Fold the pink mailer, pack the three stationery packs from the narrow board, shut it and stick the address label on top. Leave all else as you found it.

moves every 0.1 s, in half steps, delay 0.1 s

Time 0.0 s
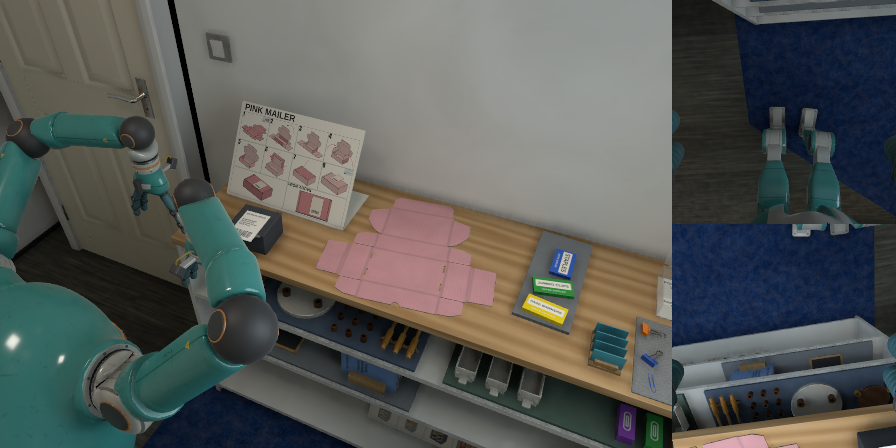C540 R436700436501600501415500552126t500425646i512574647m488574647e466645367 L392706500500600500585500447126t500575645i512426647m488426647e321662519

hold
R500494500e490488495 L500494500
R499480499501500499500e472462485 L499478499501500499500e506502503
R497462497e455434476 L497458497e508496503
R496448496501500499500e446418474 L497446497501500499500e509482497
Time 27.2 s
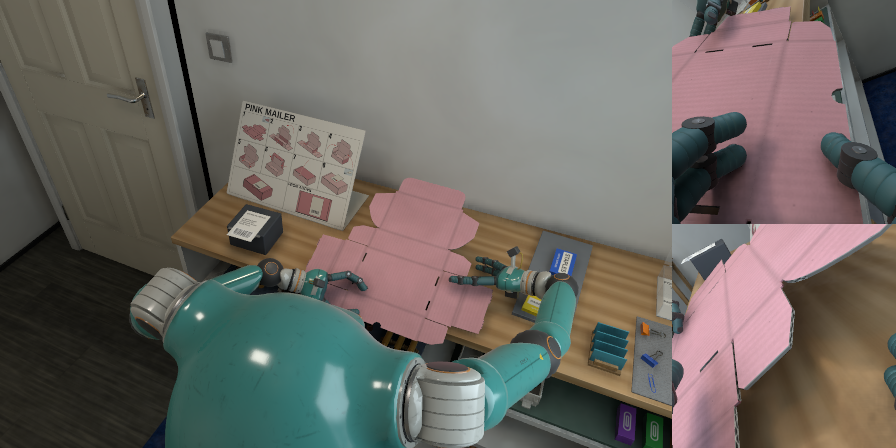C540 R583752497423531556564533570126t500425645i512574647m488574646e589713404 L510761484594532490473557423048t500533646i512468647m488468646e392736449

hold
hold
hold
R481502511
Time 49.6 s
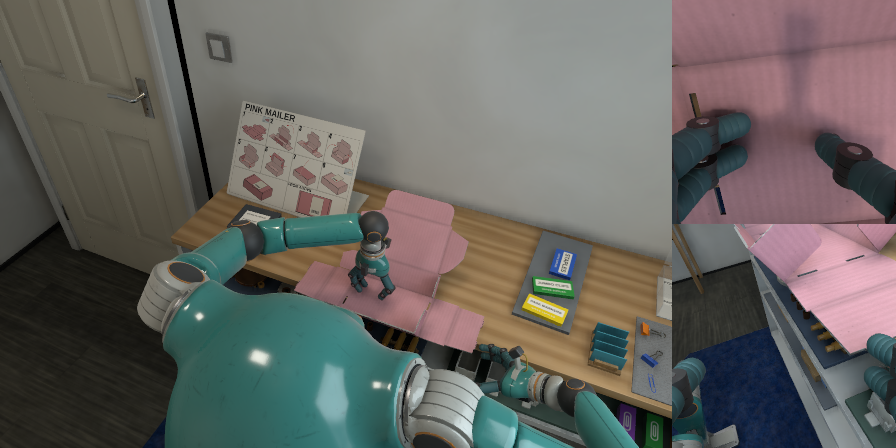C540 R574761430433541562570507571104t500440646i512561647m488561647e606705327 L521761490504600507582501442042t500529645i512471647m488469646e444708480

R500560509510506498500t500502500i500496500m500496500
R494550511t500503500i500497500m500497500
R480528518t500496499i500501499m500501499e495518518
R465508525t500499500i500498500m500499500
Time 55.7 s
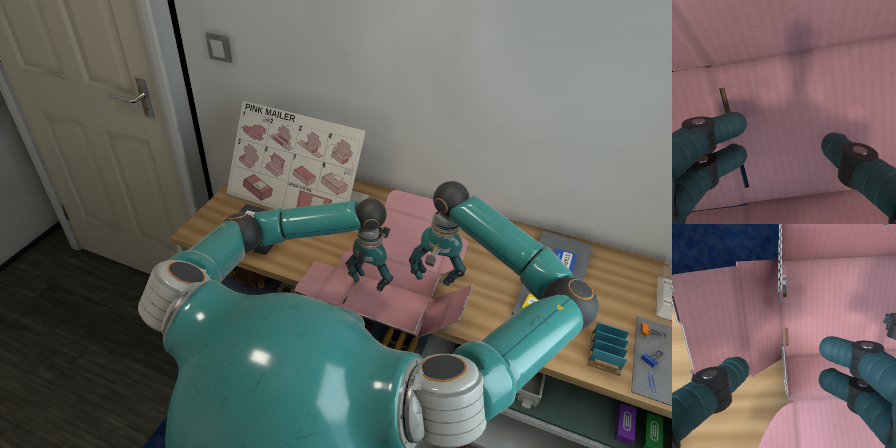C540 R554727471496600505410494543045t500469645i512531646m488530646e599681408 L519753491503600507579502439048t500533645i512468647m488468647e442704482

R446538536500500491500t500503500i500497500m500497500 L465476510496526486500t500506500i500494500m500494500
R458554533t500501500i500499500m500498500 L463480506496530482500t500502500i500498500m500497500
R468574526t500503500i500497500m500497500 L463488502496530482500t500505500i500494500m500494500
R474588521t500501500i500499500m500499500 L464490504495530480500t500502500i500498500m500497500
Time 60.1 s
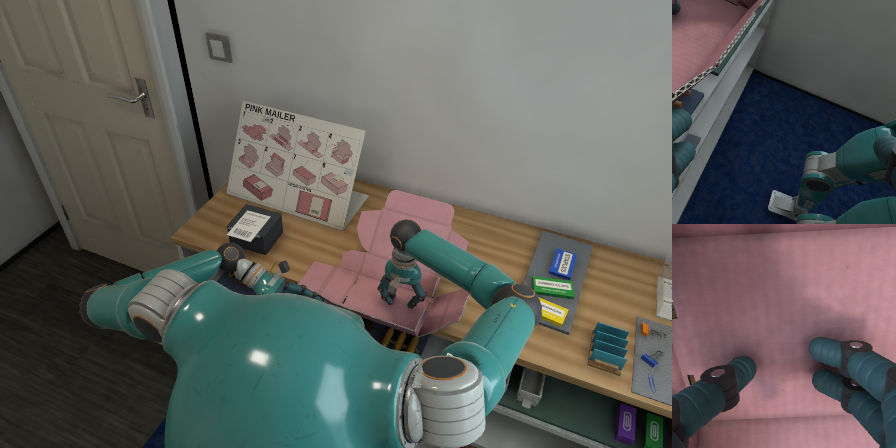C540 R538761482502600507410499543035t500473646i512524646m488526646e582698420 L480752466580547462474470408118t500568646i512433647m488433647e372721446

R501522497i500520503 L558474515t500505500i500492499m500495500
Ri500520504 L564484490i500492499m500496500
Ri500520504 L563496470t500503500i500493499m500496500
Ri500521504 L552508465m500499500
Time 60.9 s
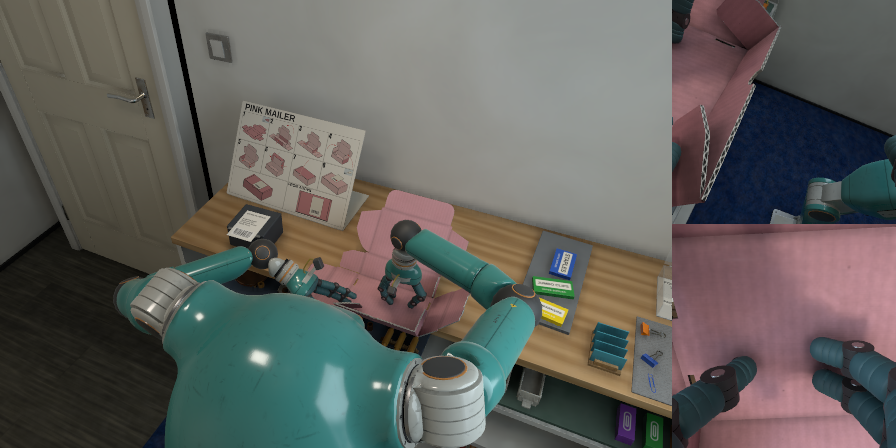C540 R538761482502600507410499543035t500474645i512525646m488526646e582698419 L500749461580547462474470408126t500575645i512423646m488424646e384727454

L499502503m500503501
Ri500523504 L495486522
L485476538
Rt500496501 L465478543m500503501
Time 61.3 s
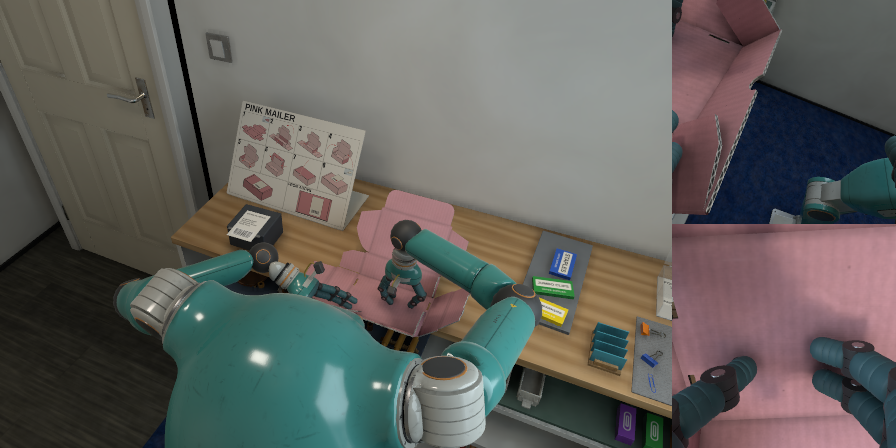C540 R538761482502600507410499543035t500474645i512525646m488526646e582698420 L500749461579547462473470408126t500575645i512425647m488425646e384727454

Ri500524504 L452488543m500501501
L452496544
L462504555m500499500
L477508577
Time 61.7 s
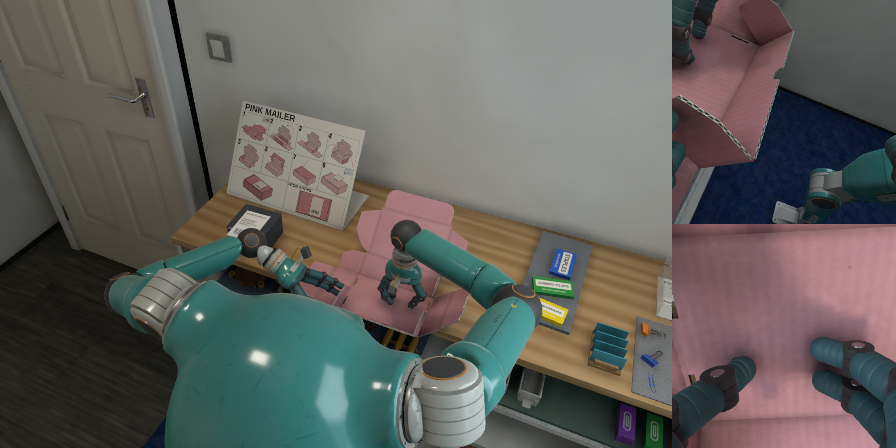C540 R538761482502600507410499543035t500473646i512525646m488526646e582698419 L491746469579547462473470408126t500575645i512425647m488427647e380722454

Ri500524503 L488510596
Ri500525503 L490510606
L494510605
L504508593
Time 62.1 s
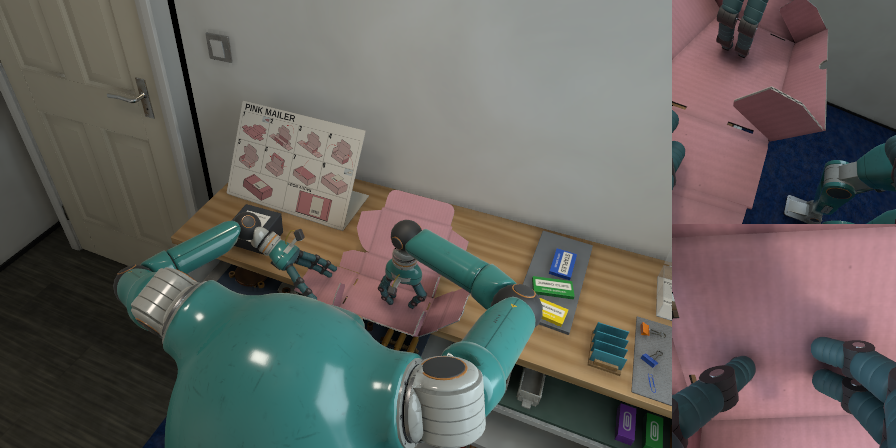C540 R538761482502600507410499543036t500473646i512525646m488526646e582698419 L487748488580546461473469409126t500575645i512425647m488426647e386721460

L518510580
L529514572
Ri500525503 L536518558
L534520530
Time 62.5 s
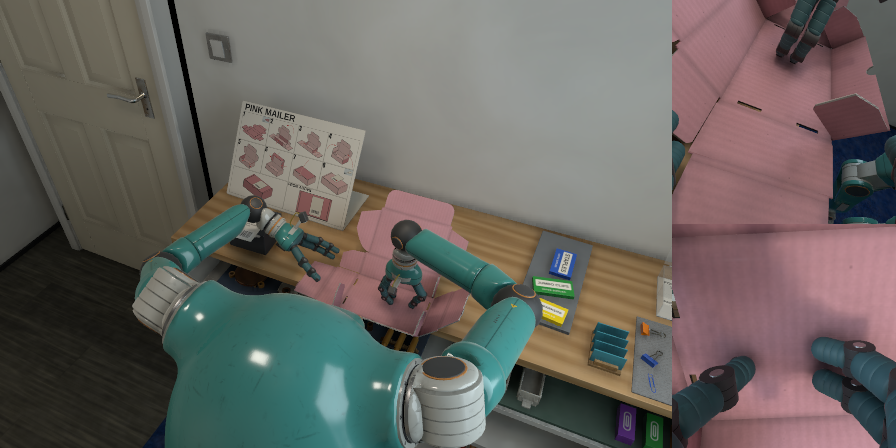C540 R538761482502600507410499543036t500473646i512526646m488526646e582698419 L490749506579546461473469409126t500575645i512425647m488426647e399720469

L532520507
Rt500497500i500526503 L537516494
L534510482
L515500471i500501500
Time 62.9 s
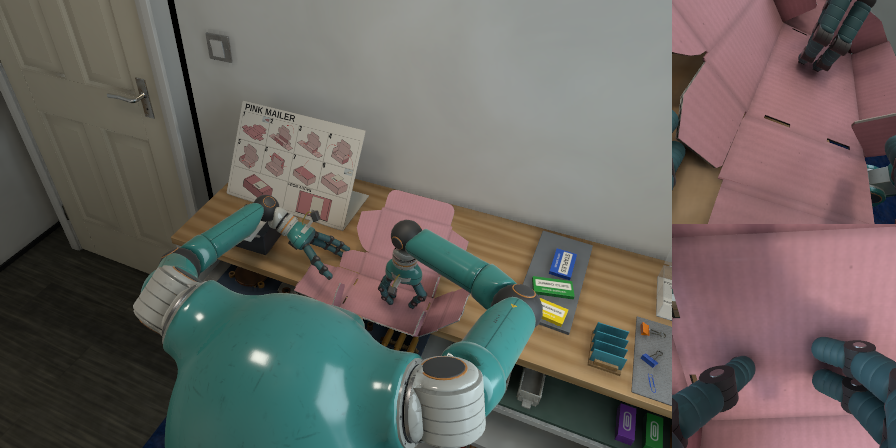C540 R538761482502600506410499543036t500473646i512526646m488526646e582698419 L497753509579547461473469409126t500575645i512425647m488426647e407721471

Rt500499500 L494488463e458502486
Rt500501500i500509502m500499500 L487478458e450498484
Rt500505499i500499500m500497499 L497474455i500502501
Rt500510498i500494499m500494499 L515472457i500502501
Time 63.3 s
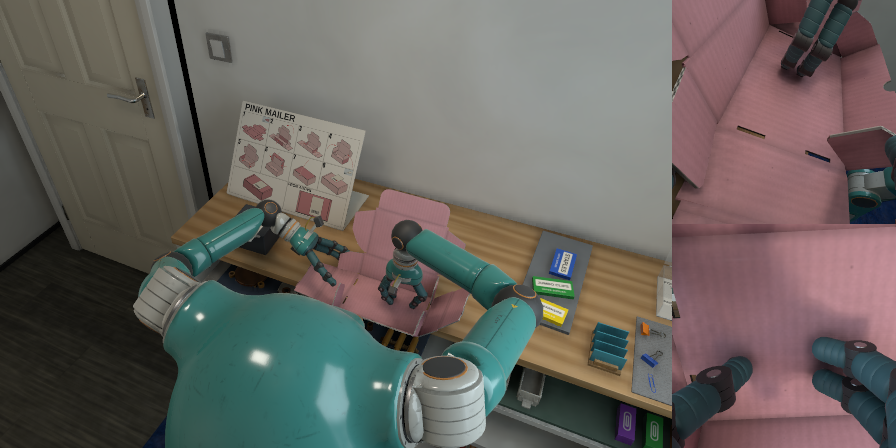C540 R538761482502600506410499543038t500471645i512526646m488526646e582698419 L498751501579547462474470408126t500575645i512425646m488426647e401721469

Rt500513497i500492499m500492499 L534480460
Rt500513497i500492499m500494499 L555490461i500505502
Rt500507498i500495500m500497499 L564500468
Rt500500501i500500502m500502501 L560512483i500506503
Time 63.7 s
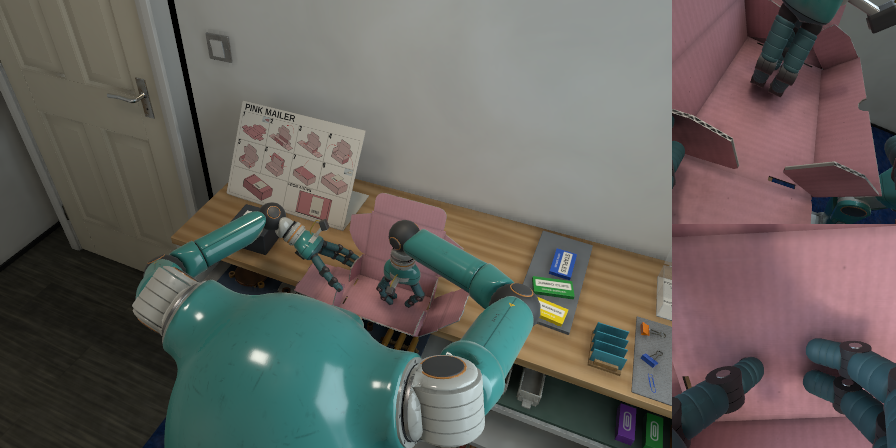C540 R537762483502600507410499543022t500480643i512520644m488519645e581698420 L504746492580547462474469408126t500575645i512423645m488426647e400722467

Rt500496502i500503502m500504501 L547526498i500505502
Rt500495502i500504502m500505501 L536532510500500500500
Rt500494502m500505501 L524528513
Rt500493502i500505502m500505501 L511518508i500498499
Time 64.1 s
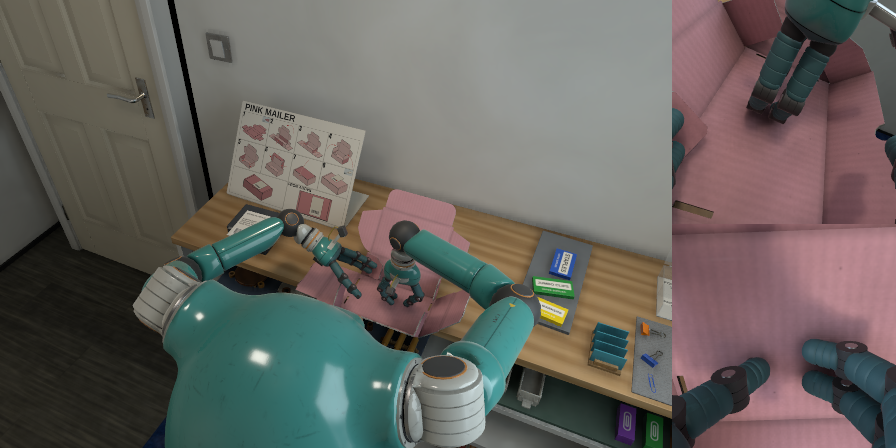C540 R538762483502600507410499543020t500482643i512519644m488519645e581698420 L514749490579547461473469409126t500575645i512428648m488426647e408725468

Ri500505503 L498502501i500497499
Rt500493503 L483484492m500497499
Ri500505503 L469470490m500497498
Rt500493502m500504501 L459474497
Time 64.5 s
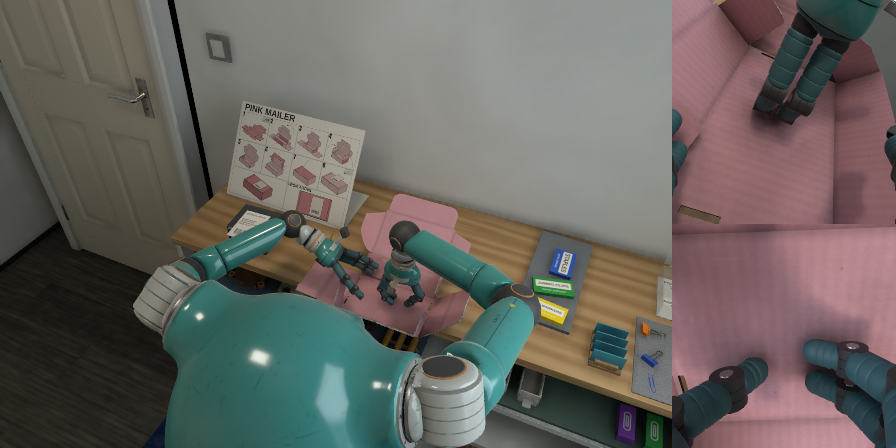C540 R538762483502600507410499543022t500481643i512520644m488521645e582698420 L515750491580547462474470408126t500575646i512427647m488427647e408725468

L454484506
L452492516m500500501
Rt500493502m500503501 L453500522503502496500m500501501
L461516525509506491500
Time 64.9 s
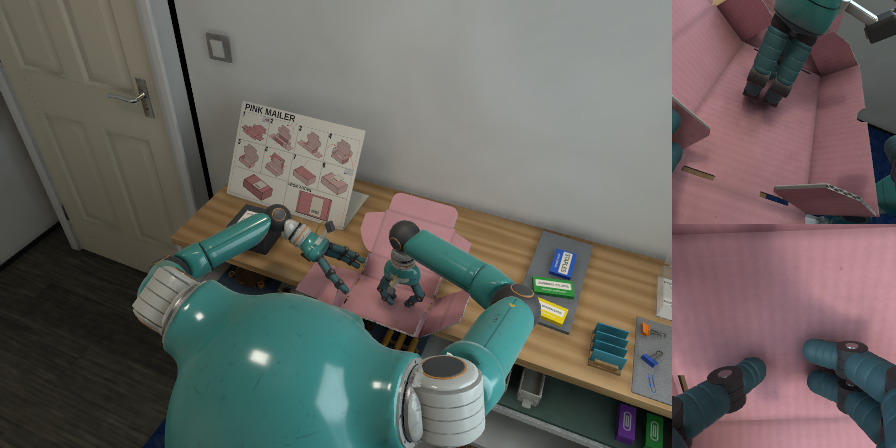C540 R538762483502600507410499543024t500480643i512520644m488522645e581698420 L505745491580547462474470408126t500575645i512426647m488425646e400723467

L473528526516510488500m500501500
L482536524521514484500
L490538522522516481500
L498542519524516480500
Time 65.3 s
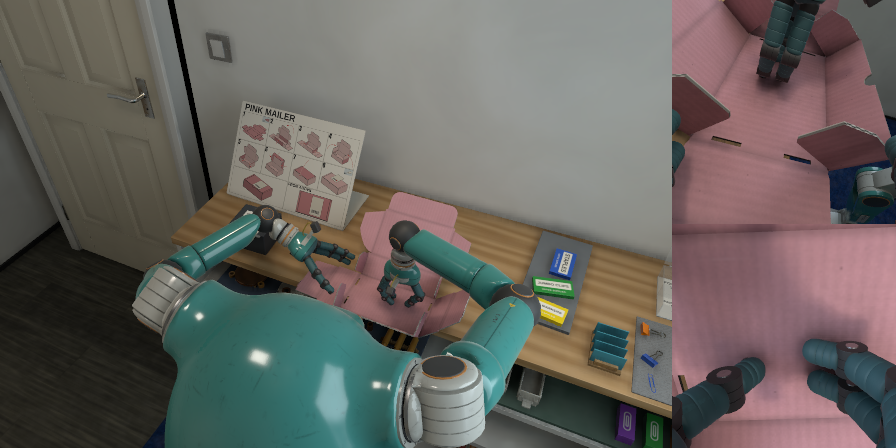C540 R538762483502600507410499543025t500479643i512520644m488523645e581698420 L498750497581544462466483408126t500575645i512426647m488426647e399725465

L501536515522512485500
L502522508512506492500
hold
Ri500506502
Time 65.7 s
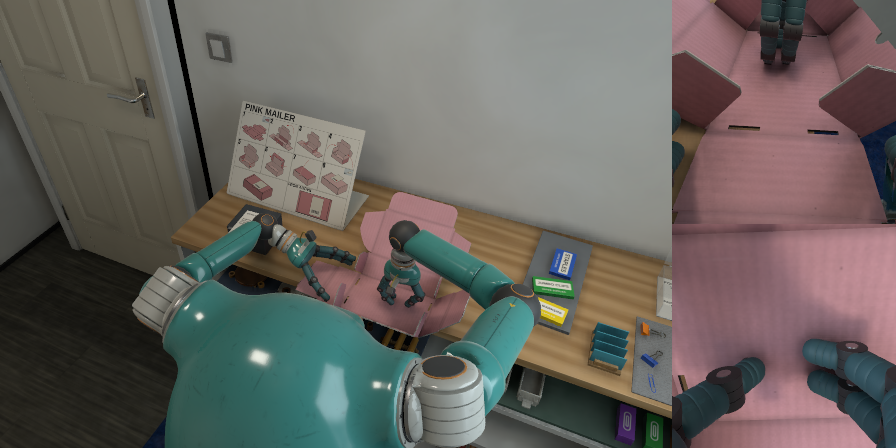C540 R538762483502600507410499543025t500479643i512520644m488523645e581698420 L498757499582541461457500410126t500575645i512426647m488426647e403728464

hold
Lt500501500i500499500m500499500
Lt500507496i500492496m500493496
Lt500516490i500483491m500483491
Lt500523483i500476485m500476485
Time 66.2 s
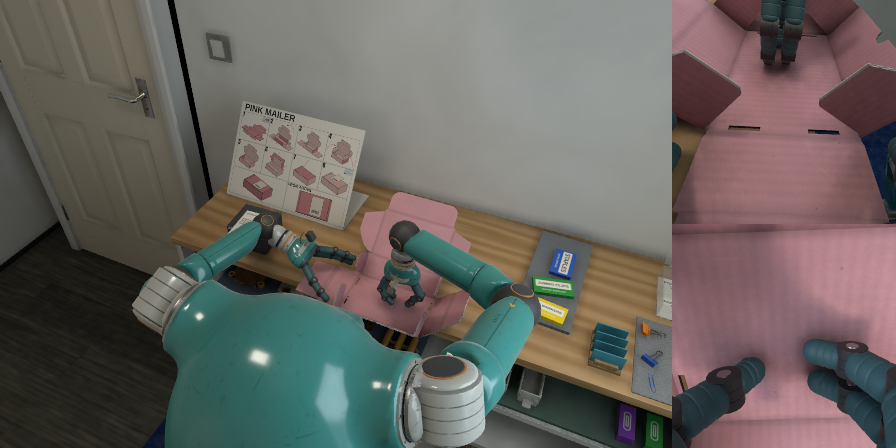C540 R538762483503600507410499543025t500479643i512520644m488523645e581698420 L498757499582540460457500410126t500577645i512424646m488424646e403728464

Lt500521483i500479485m500478485
Lt500512489
hold
hold
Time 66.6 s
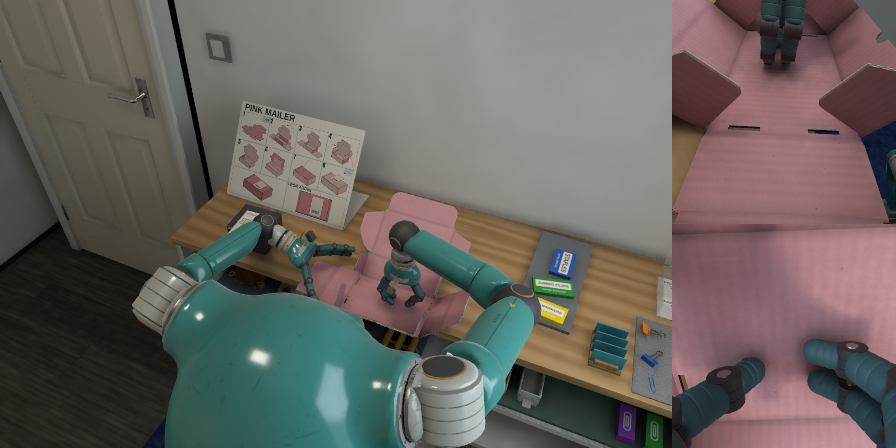C540 R538762483503600507410499543025t500479643i512520644m488523645e581698420 L498757499582540460457500410126t500601626i512400630m488399630e403728464

hold
R505520496 L505502511500504500500t500499501i500501501m500501501
R505522496 L510504522503510501500t500496504i500504503m500504503
L515506528503514501500t500497503
L519508531503516501500t500492507i500509505m500509505
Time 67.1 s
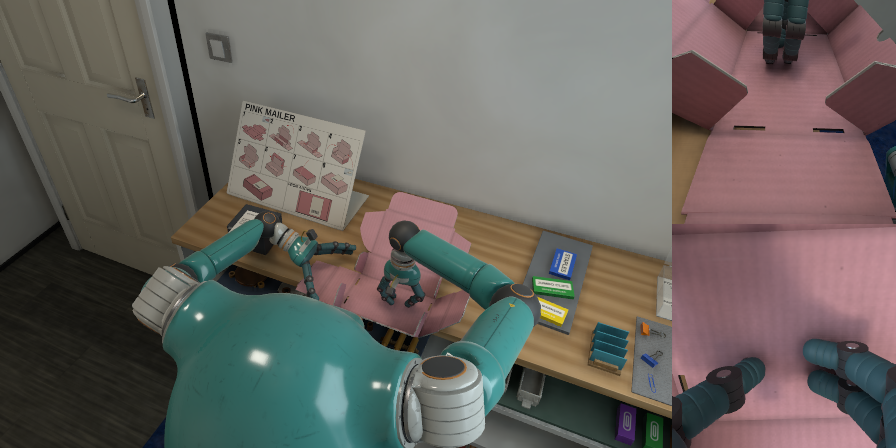C540 R538762483503600507410499543025t500479643i512520644m488523645e581698420 L498757501582540459455500411126t500601626i512399630m488399629e406727466

L521508535502516499500t500497502i500502501m500502501
L521508535503516501500t500492506i500505504m500505504
L516506530503514501500t500495504i500505503m500505503
L513504523503510501500t500494505i500506504m500507504
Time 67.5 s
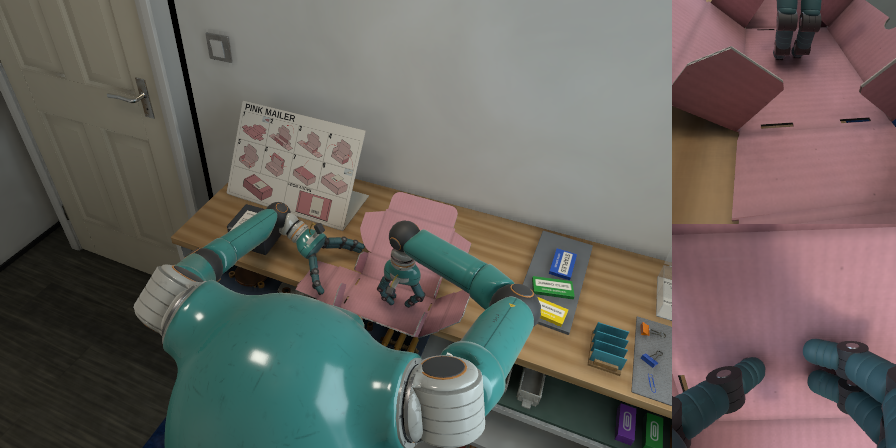C540 R538762483503600507410499543025t500479643i512520644m488523645e581698420 L502759507576541450445502417126t500595632i512406634m488405633e421721474

L508504512t500495503i500504502m500504502
L504502505t500498502i500505504m500505504
L499502503500500500500t500497502i500505503m500504502
Lt500490505i500510505m500509504
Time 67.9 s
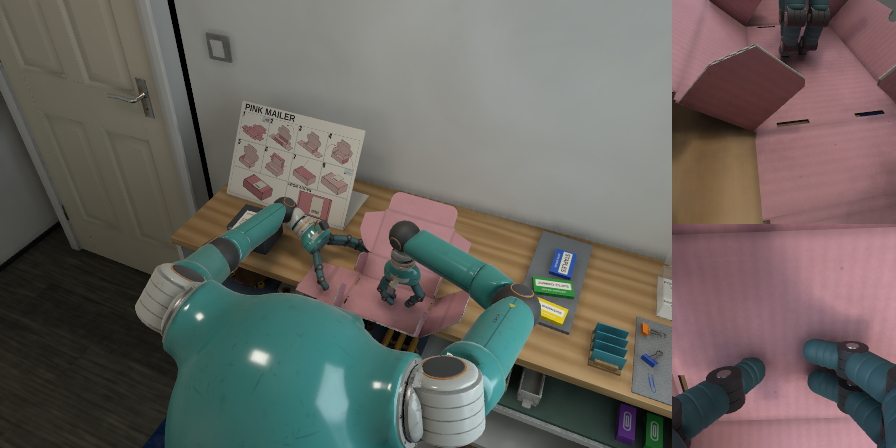C540 R538762483503600507410499543025t500479643i512520644m488523645e581698420 L504760510573542446439503420126t500588637i512412638m488411638e429717477

Lt500496503i500507504m500506504
Lt500498502i500504503m500502502
Lt500500501i500502502m500501502
Lt500497502i500503502m500504503
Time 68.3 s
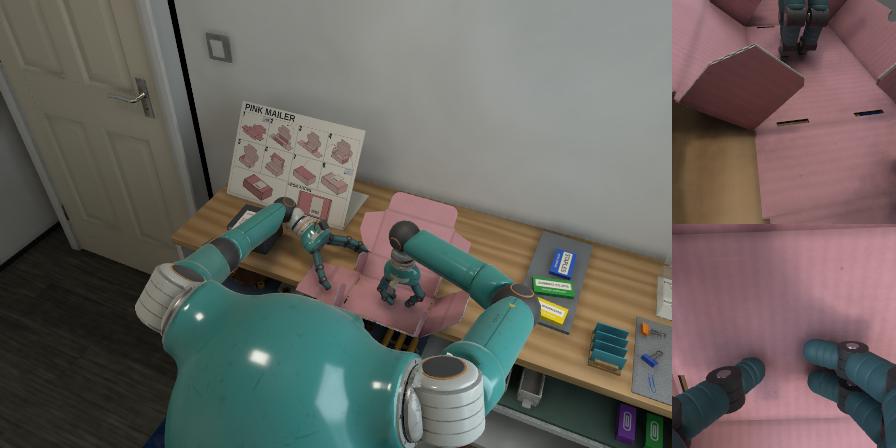C540 R538762483503600507410499543025t500479643i512520644m488523645e581698420 L504759510573542446439503421126t500582641i512420642m488418642e429717477

Lt500496503
Lt500492504i500507503m500507503
Lt500498501i500501500m500502501
L503502501t500499500i500502501m500503501
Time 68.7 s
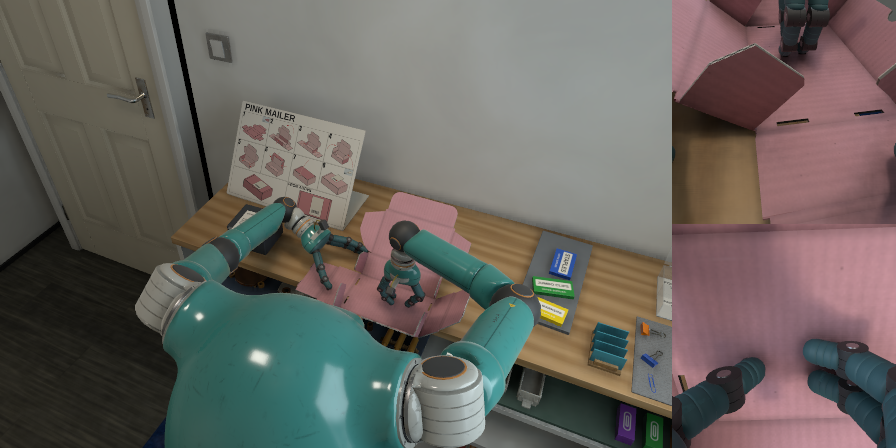C540 R538762483503600507410499543025t500479643i512520644m488523645e581698420 L504760510573542446439503421126t500580643i512422645m488421644e429717477

L512502497t500502499i500499499m500499500
L522504490t500503499i500497499m500498499
L525504486t500504498i500495498m500496498
L521504484
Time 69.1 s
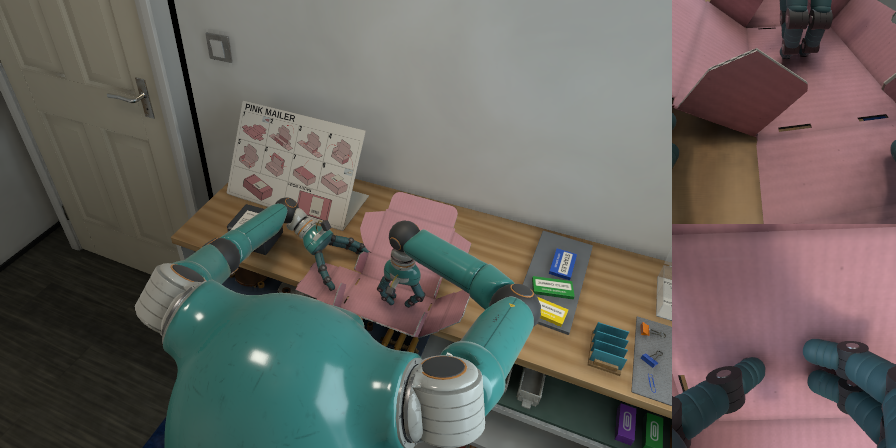C540 R538762483503600507410499543025t500479643i512520644m488523645e581698420 L506760509573542446439503420126t500579643i512424645m488423645e429718476

L506504475i500497498
L489504463502500499500e445524482
L480504458
L481502460504500498500
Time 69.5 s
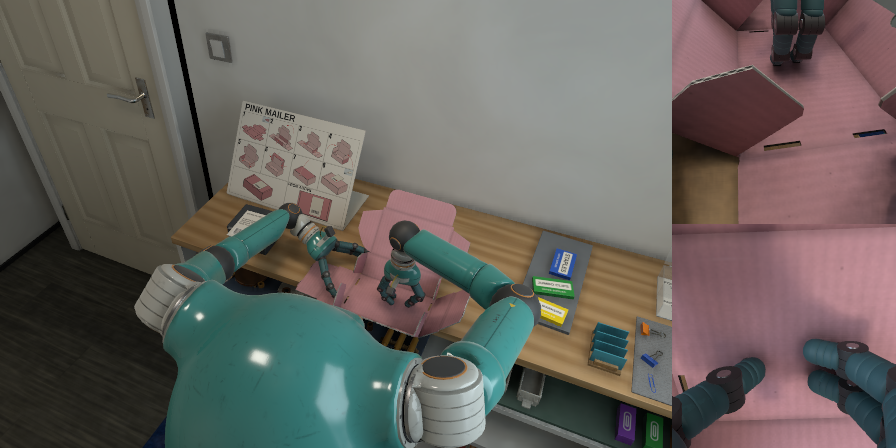C540 R538762483503600507410499543025t500479643i512520644m488523645e581698420 L507760503573542446440504420126t500582642i512419643m488420643e424722473

L492506468508498494500
L502508477511494490500i500503502
L514508482506484495500
L520502486497476499500i500505503
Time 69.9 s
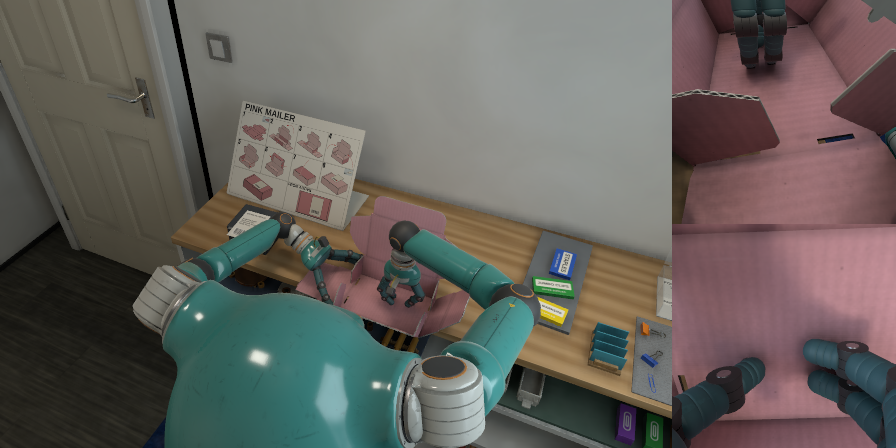C540 R538762483503600507410499543025t500479643i512520644m488523645e581698420 L505761497576542451442511419126t500582642i512416641m488420643e413727468

L515486491487480500500
L511474495479488499500i500506503
L508464498478490501500t500497502
L504466500481492507500i500505502
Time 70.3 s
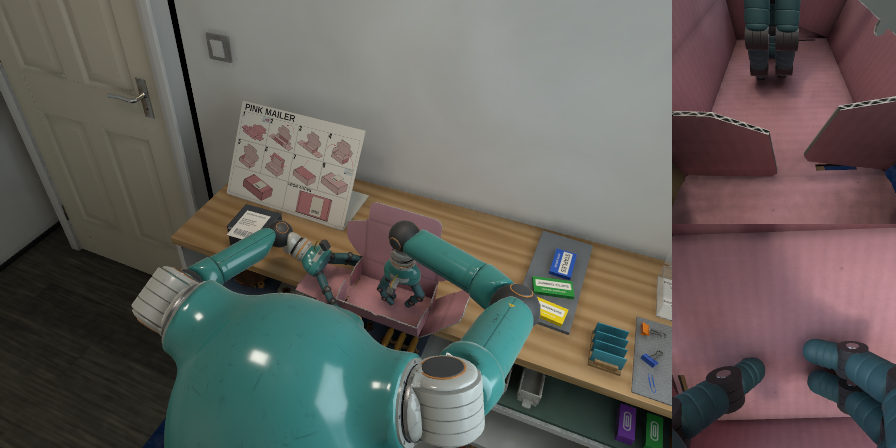C540 R538762483503600507410500543025t500479643i512520644m488523645e581698420 L507760495582540459453506412126t500584641i512418642m488420643e409730464

L501478502487496506500t500496502
hold
Lt500497501
Li500501501
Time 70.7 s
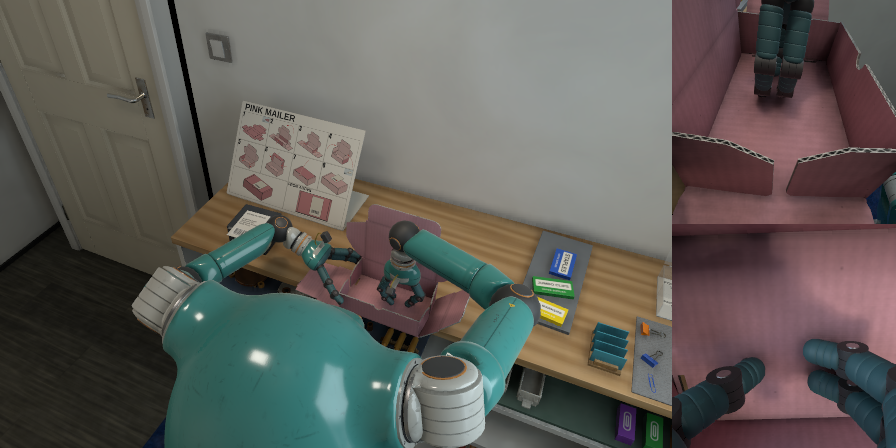C540 R538762483503600507410499543025t500479643i512520644m488523645e581698420 L508754494583537458457495410126t500582642i512421644m488420643e408729465

hold
R505520496i500506503 Li500501500
R505510496497502499500m500504501 Li500501500
R506496495497504499500t500492503i500508503m500505502
R505472496t500492502m500505501
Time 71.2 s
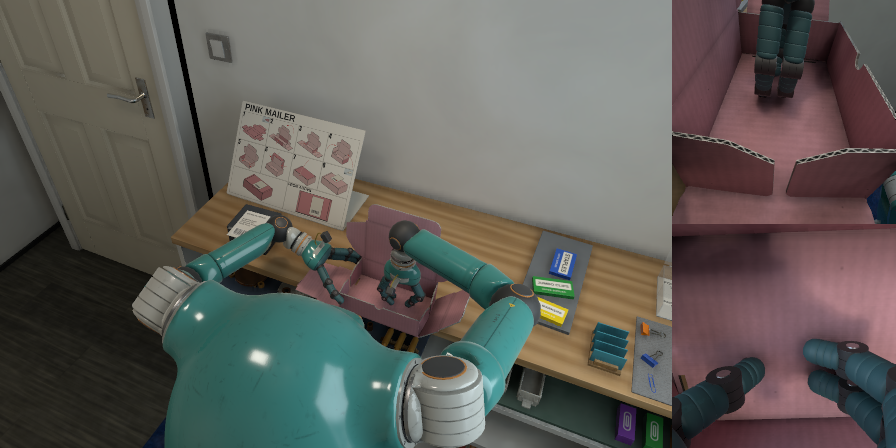C540 R538762483503600506410500544027t500478644i512521644m488523645e581698420 L508754494583537458457495410126t500581642i512421644m488420643e408729465

R501444497500502500500i500507502 Li500500501
R503420496i500503500 Lt500499500i500499500
R507412492
R515410484 Li500501500
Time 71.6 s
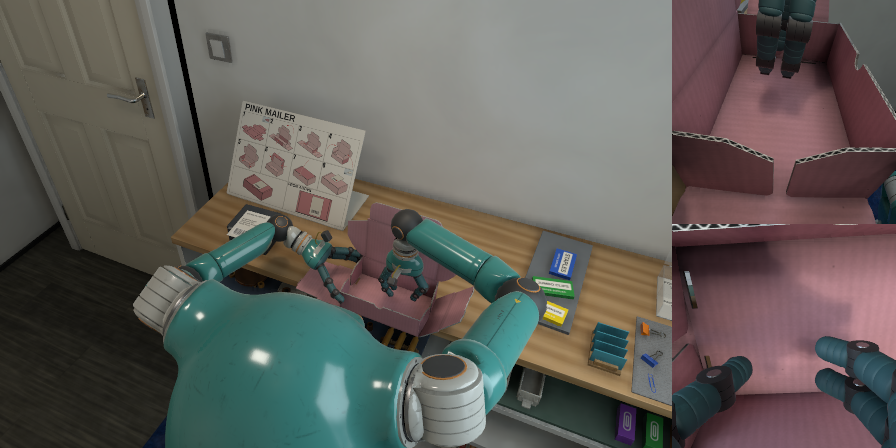C540 R539751482503600506411500545041t500471646i512528647m488528647e584693420 L508753495583537458457495410126t500581642i512419643m488420643e408729465

R525418477t500501500i500499500
R536442472499500503500 Lt500500501
R545464470499500507500i500500501e546480461
R565480460502500519500t500504499i500498499m500497499e565494432
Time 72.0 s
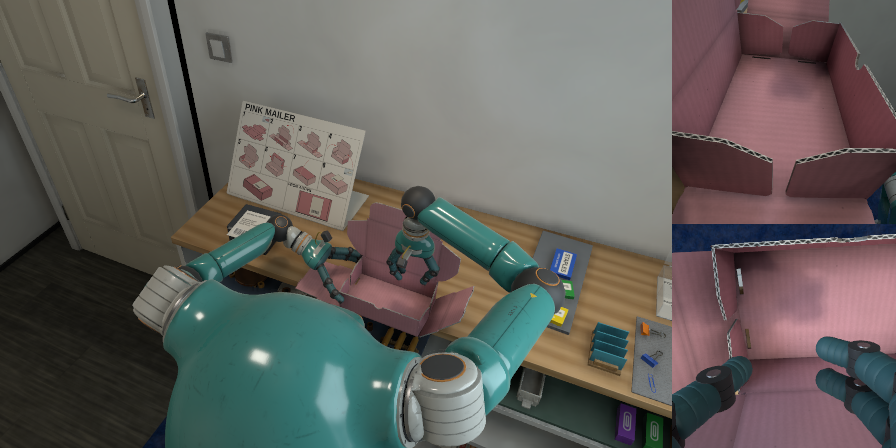C540 R543733477502600507411499545040t500471646i512528646m488528647e590685417 L508754495583537458457495410126t500581642i512419643m488420643e408729465

R582484453505500531500t500502500i500498500m500498500e580506403
R587492450505498535500t500504499i500496499m500497500 Lt500499500
R583496455508498536500t500500501i500499500m500499500
R574500459513500536500m500499500 L500500500
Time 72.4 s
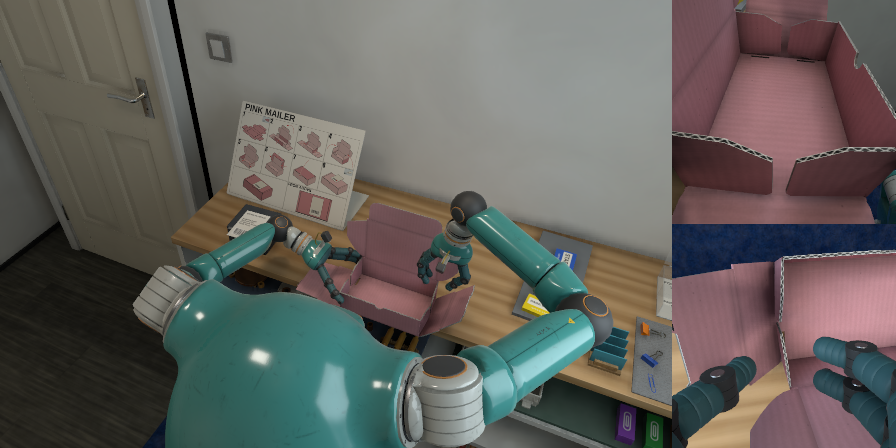C540 R557729469487599510412484545036t500473645i512527646m488527646e605685398 L508754495583537458457495410126t500582642i512419643m488420643e408729465

R571506462514500535500t500499500
R568512466515500533500
R561518469515500533500t500501499
R546522476516500534500i500499500
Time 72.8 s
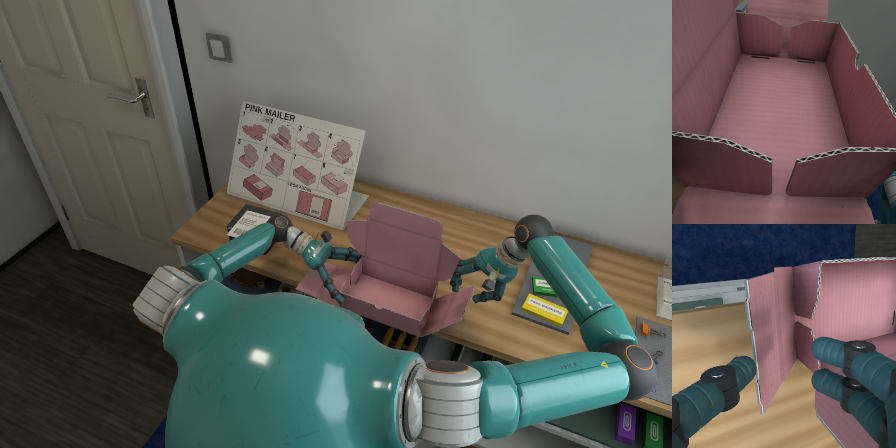C540 R574730460460589520420455540035t500473645i512526646m488526646e613689376 L508754494583537458457495410126t500581642i512419643m488420643e408729465

R534528484516500534500
R522540490515500533500 Lt500500499
R513554494514500531500 Lt500500499i500502501
R509560496515502528500 Lt500501500
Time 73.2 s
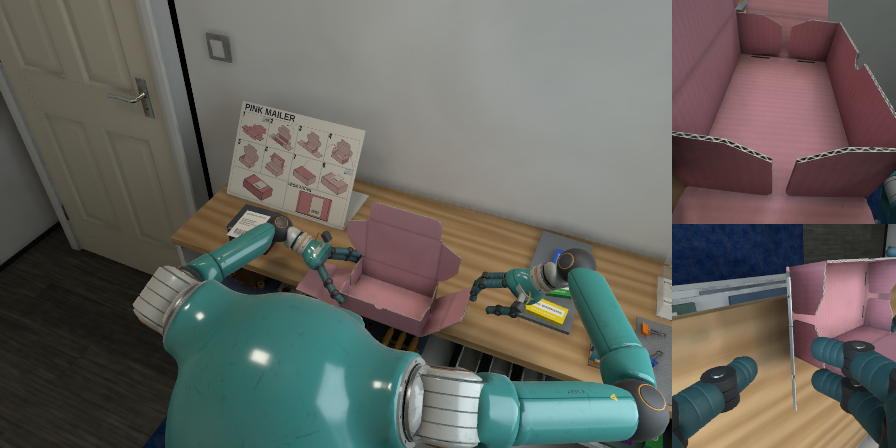C540 R582735456439574530434432533034t500474645i512525646m488525646e614696364 L508754494583537458457495410126t500581642i512419643m488420643e408729465

R505554497515502526500t500499500i500501500m500501500 Lt500500501
R496536500510500522500t500503500i500498500m500498500
R484512508508500516500t500502500m500497500e491522504
R463498520507500514500t500505499i500496499m500495499 Lt500498501
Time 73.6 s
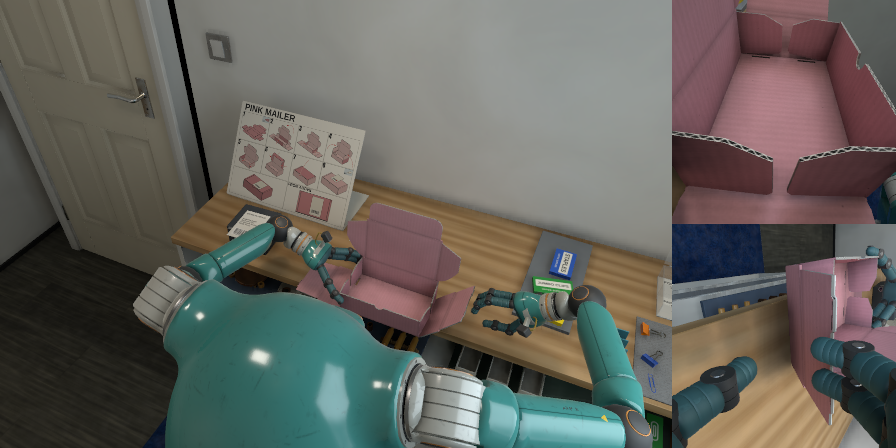C540 R582745456427557537449418526034t500474645i512525646m488525646e610708361 L508754494583537458457495410126t500583641i512420643m488420643e407729465

R445494528506500513500t500502501i500498501m500498501
R437494530504500509500t500503500i500498500m500498500
R440494528503500505500t500509498i500493499m500493499 Lt500498501
R447496525t500516494i500487496m500487496
